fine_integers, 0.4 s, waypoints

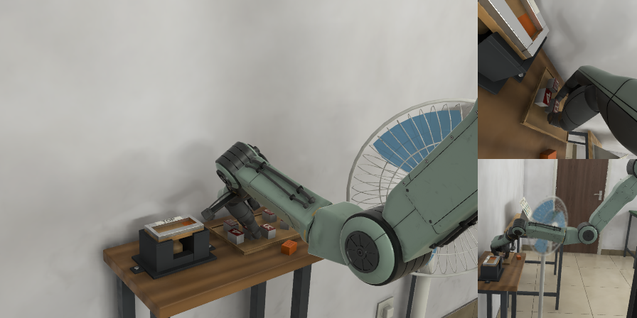R 703 -292 31, -20 -46 -86, 90 -44 3, 15, tips 20 33 149, 20 81 150, 8 53 88, -13 48 78. Camera 57 592 563, 58 -75 -32, -78 -62 3
70294,-29248,3076,23585,14625,-6140,1460,1981,3284,14852,2040,8052,14971,799,5256,8767,-1295,4838,7807

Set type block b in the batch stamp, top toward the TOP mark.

69779,-28110,6708,22259,16173,-5747,0,2091,4738,14432,2227,6544,14564,804,5293,8125,-1295,4838,7321
